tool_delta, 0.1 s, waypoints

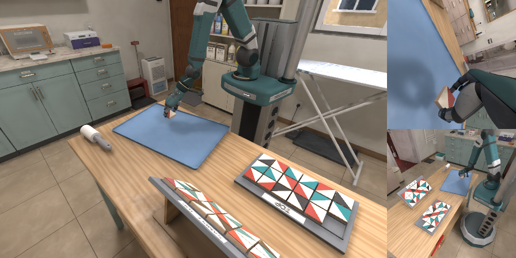R -124 488 831, -29 91 28, -65 3 -76, 28, tips 15 17 124, 16 75 125, 6 44 63. Base. Camera 554, 0 58 82, 100 1 0

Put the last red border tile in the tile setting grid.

R549520477494500485484t501512498i501490499m500500500 B500500500
